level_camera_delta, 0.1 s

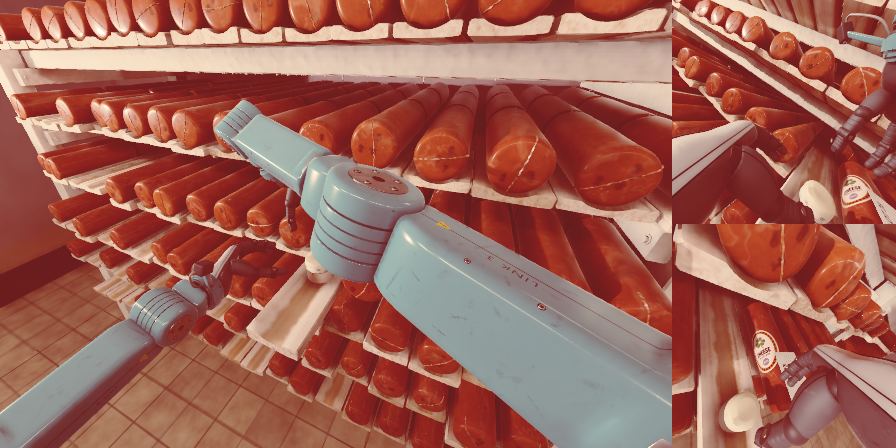R -46 296 488, 0 100 0, 97 0 23, 69, tips 15 5 125, 21 88 125, 4 89 125. L -129 367 459, 87 24 42, 43 0 -90, 74, tips 15 -2 125, 21 -91 125, 4 -91 125. Camera 1732, 0 52 85, 100 0 0

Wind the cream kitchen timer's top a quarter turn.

done
